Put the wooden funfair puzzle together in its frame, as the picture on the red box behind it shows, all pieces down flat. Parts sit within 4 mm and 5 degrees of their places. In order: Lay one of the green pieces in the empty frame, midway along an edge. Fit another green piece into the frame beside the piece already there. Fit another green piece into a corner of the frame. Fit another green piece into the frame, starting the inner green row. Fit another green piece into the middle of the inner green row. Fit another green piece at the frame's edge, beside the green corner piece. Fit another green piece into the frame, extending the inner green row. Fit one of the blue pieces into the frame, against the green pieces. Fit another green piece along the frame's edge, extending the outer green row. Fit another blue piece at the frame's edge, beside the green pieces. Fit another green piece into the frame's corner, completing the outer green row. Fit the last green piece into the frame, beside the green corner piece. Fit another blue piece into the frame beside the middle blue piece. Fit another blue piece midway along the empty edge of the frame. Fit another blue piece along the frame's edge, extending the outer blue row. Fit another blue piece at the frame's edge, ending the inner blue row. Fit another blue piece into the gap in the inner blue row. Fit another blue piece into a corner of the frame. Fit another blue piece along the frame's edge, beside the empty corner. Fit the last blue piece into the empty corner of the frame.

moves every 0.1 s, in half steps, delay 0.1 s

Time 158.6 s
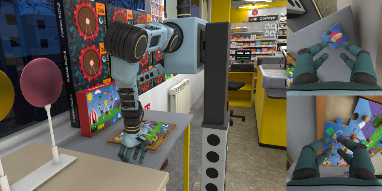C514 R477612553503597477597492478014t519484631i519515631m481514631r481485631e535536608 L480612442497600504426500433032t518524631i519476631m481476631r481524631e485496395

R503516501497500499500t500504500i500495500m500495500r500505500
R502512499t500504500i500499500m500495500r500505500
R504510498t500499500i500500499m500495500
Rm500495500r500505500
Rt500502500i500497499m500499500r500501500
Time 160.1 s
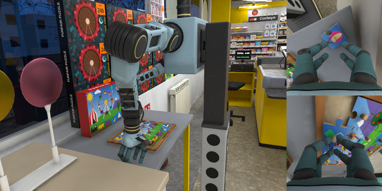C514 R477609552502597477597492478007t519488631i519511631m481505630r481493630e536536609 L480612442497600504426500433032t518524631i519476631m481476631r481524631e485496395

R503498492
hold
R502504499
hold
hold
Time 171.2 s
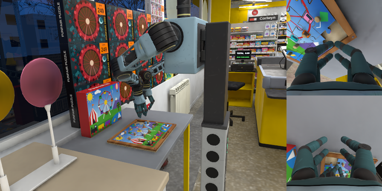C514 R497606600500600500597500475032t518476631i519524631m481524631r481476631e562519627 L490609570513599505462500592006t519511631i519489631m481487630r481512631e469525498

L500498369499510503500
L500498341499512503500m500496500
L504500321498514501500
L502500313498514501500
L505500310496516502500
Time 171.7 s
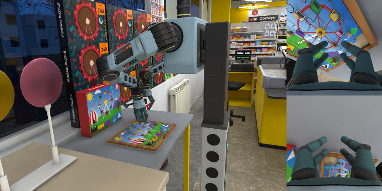C514 R497606600500600500597500475032t518476631i519524631m481524631r481476631e562519627 L489609544511599505468499595031t519524631i519476631m481476631r481524631e457522480

L502500309496516502500
L504500308497516504500e478464356
L502500309496514502500
L505498310498514501500e517472330
L505498310496514502500e546482312
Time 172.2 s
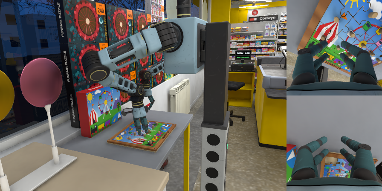C514 R497606600500600500597500475032t518476631i519524631m481524631r481476631e562519627 L489609507509600503478499598031t519524631i519476631m481476631r481524631e450517452

L505500310497516504500e579484294
L505500310497516504500e607470296
L502502309497516504500e627450311
L500500309497514504500e636426338
L500500314498514505500e637412369
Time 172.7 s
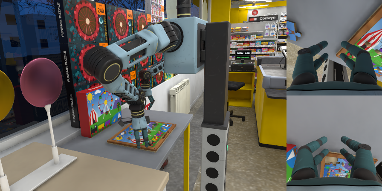C514 R497606600500600500597500475032t518476631i519524631m481524631r481476631e562519627 L489609471508600502488499599031t519524631i519476631m481476631r481524631e465512413

L501500325498514505500e627408400
L502502351497512504500e602422434
L502506379497510504500
L501512418
L501516451
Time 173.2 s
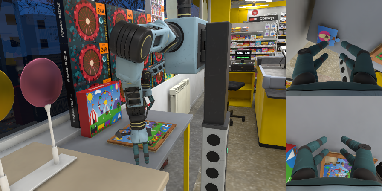C514 R497606600500600500597500475032t518476631i519524631m481524631r481476631e562519627 L489610441506600501496499600031t519524631i519476631m481476631r481524631e488496394

L500516478
L502514490
hold
hold
hold
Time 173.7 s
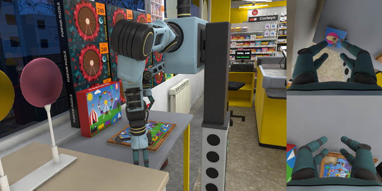C514 R497606600500600500597500475032t518476631i519524631m481524631r481476631e562519627 L489613437505600500497500600031t519524631i519476631m481476631r481524631e489495393

hold
R502500499500496500500 L504512500t500495500i500505500m500505500r500494500
R504500500500488500500 L507524501
R506500499500470500500 L507534501t500495500i500505500m500505500r500494500
R511498499500448500500 L505534502t500495500i500505500m500505500r500494500
R515498499500424500500 L503526501t500495500i500505500m500505500r500494500
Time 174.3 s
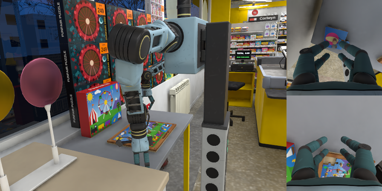C514 R498606600500600500599500483032t518476631i519524631m481524631r481476631e562519627 L490616437505600500497500600022t519519631i519481631m481481631r481518631e487497394

R518500500500404500500 L503516501t500495500i500505500m500505500r500494500
R519500502500392500500 L504508500t500495500i500505500m500505500r500494500
R518500505501386502500 Lt500495500i500505500m500505500r500494500
R518498509500386500500 Lt500495500i500505500m500505500r500494500
R516498510500392500500 Lt500501500i500505500m500505500r500494500
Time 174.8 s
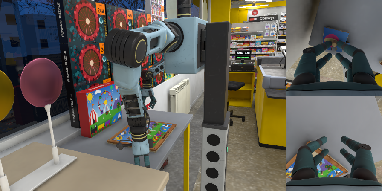C514 R501606600500600500588500547032t518476631i519524631m481524631r481476631e563517628 L490619437505600500497500600009t519512631i519487631m481488631r481510631e484500396

R513498509500406500500 Lt500501500i500500499m500505500r500495500
R509498509500424500500 Li500500499m500505500
R505500506500448500500 Lm500505500
R504500505500468500500 Lt500497499i500506498m500504498r500495497
L502502499t500494497i500512496m500508495r500489494
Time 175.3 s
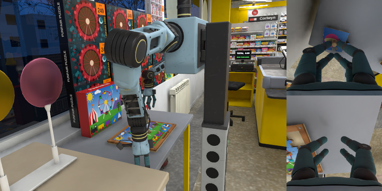C514 R503606602500600500551500586032t518476631i519524631m481524631r481476631e565515629 L490619437505600500497500600010t519513631i519487631m481492632r481506632e484500396

Lt500491496i500516494m500512493r500485492
L502494499
L501486502i500513495
L501470506500504500500
L501458517500508500500
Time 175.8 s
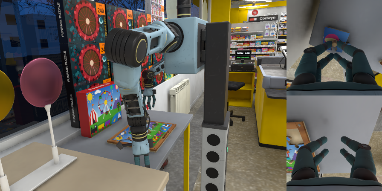C514 R503606602500600500547500588032t518476631i519524631m481524631r481476631e565515629 L490618437505600500497500600007t519512630i519489631m481493630r481504631e485499395

L502450546500520500500
L501448577500532500500
R502500499 L501458615500548500500
L499468642500560500500
L498480663500568500500
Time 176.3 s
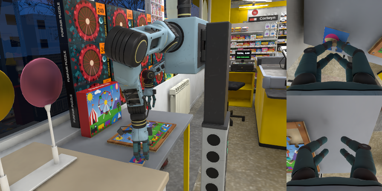C514 R503606602500600500547500588032t518476631i519524631m481524631r481476631e565515629 L490609449505600499515500599007t519512630i519489631m481493630r481504631e484499395

L497488672500572500500
L498494674502572499500
L496496674503572501500
L497498676503572501500
L495498677503574501500
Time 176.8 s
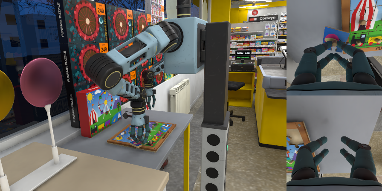C514 R503606602500600500547500588032t518476631i519524631m481524631r481476631e565515629 L489608482504600496559500581007t519512630i519489631m481493630r481504631e464517417

L496498679502574499500
L494496678502574499500
L493496681502572499500
L493496681503572501500
L493496681503572501500
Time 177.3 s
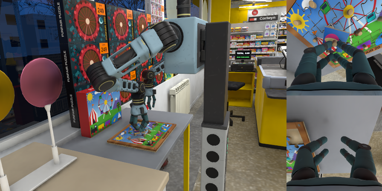C514 R503606603500600500547500588032t518476631i519524631m481524631r481476631e565515629 L487608517503600494591500542007t519512630i519489631m481493630r481504631e455527451

L493496681503572501500
L491496677504572500500
L492498670504568500500
L492498646504560500500
L492500619504548500500
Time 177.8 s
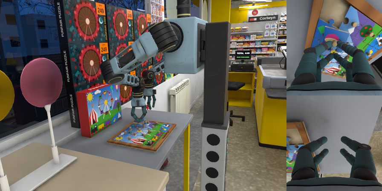C514 R503606603500600500547500588032t518476631i519524631m481524631r481476631e565515629 L485608551500600494600500496007t519512630i519489631m481493630r481504631e461527484

L494504580503532501500
L495506546503520501500
L497508521
L498508505
hold
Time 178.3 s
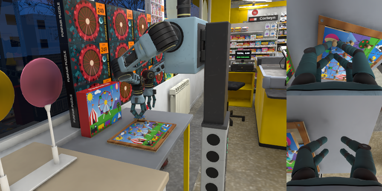C514 R503606603500600500547500588032t518476631i519524631m481524631r481476631e565515629 L484609565499600494597499477007t519512630i519489631m481493630r481504631e470526498

L501504497
L501502497
hold
hold
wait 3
R500498496 L498500496
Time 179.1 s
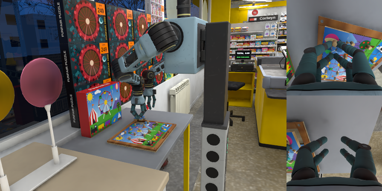C514 R503606603500600500547500588032t518476631i519524631m481524631r481476631e565515629 L484609565499600495597500477007t519512630i519489631m481493630r481504631e471526498

hold
hold
R500498496 L500498496
hold
hold
Li500514494
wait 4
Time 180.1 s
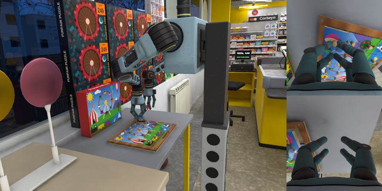C514 R503606602500600500547500588032t518476631i519524631m481524631r481476631e565515629 L484609565499600495597500477006t519512630i519489631m481493630r481504631e470526498

L500512496
L498524492500498500500
L498530492
L499528494
L500524496
L501520497
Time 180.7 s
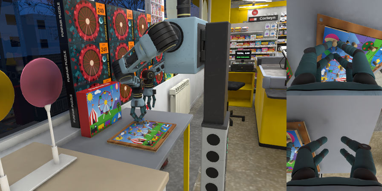C514 R503606602500600500547500588032t518476631i519524631m481524631r481476631e565515629 L484613564499600495597500478006t519512630i519489631m481493630r481504631e472528498

L501518497
L501514497
L501510497
L501506497
hold
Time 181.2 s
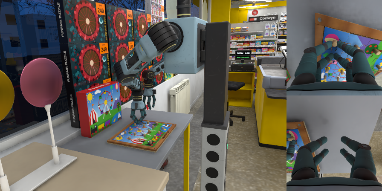C514 R503606602500600500547500588032t518476631i519524631m481524631r481476631e565515629 L484617564499600495597500478006t519512630i519489631m481493630r481504631e474529499

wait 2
L501498497t500496499i500507497m500506497r500494497
L501496497t500499500i500501500m500501500r500500499
L501486497t500502500i500498500m500498500r500502500
L500476496t500504500i500496500m500496500r500504500
L498464492t500511500i500490500m500487500r500515500
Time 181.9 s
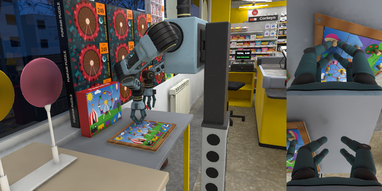C514 R503606602500600500547500588032t518476631i519524631m481524631r481476631e565515629 L484617564499600495597500478009t519513631i519488631m481492631r481506631e473529499

L493456481t500513500i500487500m500486500r500517500
L480460458t500507500i500491500m500488500r500515500
L465468430
L448478396502500499500
L435486372
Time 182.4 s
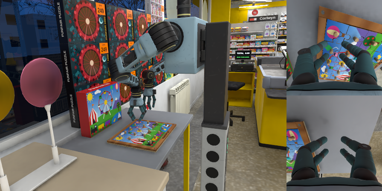C514 R503606602500600500547500588032t518476631i519524631m481524631r481476631e565515629 L481610560499600495597500478032t519524631i519476631m481478631r481523631e466526493

L428490353502498499500
L424492345502498499500
L424492344
L424494344502498499500
L424494344
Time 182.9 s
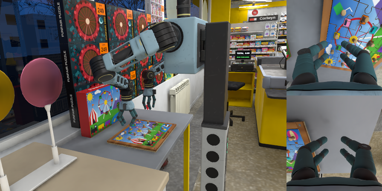C514 R503606602500600500547500588032t518476631i519524631m481524631r481476631e565515629 L467608533499600497598501478032t519524631i519476631m481476631r481524631e452521467

L423494342
L423494342501500497500
L424494344
L426494349502498499500
L430494356
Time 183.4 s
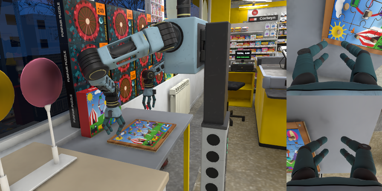C514 R503606602500600500547500588032t518476631i519524631m481524631r481476631e565515629 L452607504500600499598500479032t519524631i519476631m481476631r481524631e452513438

L439494376
L452494399500500500500
L467496431500500500500
L482498458
hold
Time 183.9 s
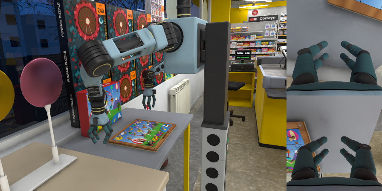C514 R503606602500600500547500588032t518476631i519524631m481524631r481476631e565515629 L441606480500600500598500479032t519524631i519476631m481476631r481524631e458507420

L497500493
hold
hold
hold
hold
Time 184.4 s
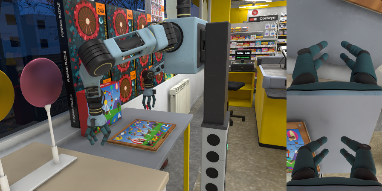C514 R503606602500600500547500588032t518476631i519524631m481524631r481476631e565515629 L439606478500600500598500480032t519524631i519476631m481476631r481524631e459507419

L502498499
hold
L503498501
hold
hold
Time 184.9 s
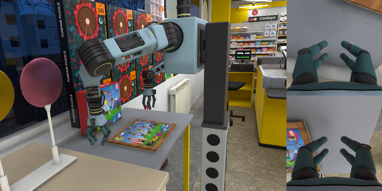C514 R503606602500600500547500588032t518476631i519524631m481524631r481476631e565515629 L439606478500600500598500480032t519524631i519476631m481476631r481524631e459507419

hold
hold
hold
hold
hold
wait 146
done
